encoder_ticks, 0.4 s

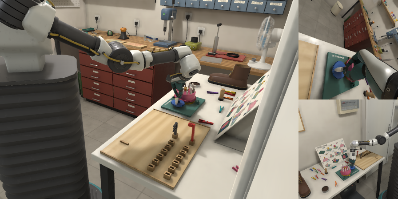R joints 54 -10 39 33 -81 -99, 626 -16 86, 27 6 -96, -17 99 2, 3, tips 16 35 124, 16 61 125, 7 45 63, -10 43 55, -22 42 51. Torso joints 459. Base. Camera 158 -885 535, 30 84 -45, 95 -31 5
2667,1935,2493,2424,1122,923,3,16,35,124,16,61,125,7,45,63,-10,43,55,-22,42,51,459,0,0,2048

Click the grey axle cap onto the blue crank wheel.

2632,1927,2537,2402,1156,953,0,18,47,120,17,48,121,6,45,63,-10,43,55,-22,42,51,459,0,0,2048
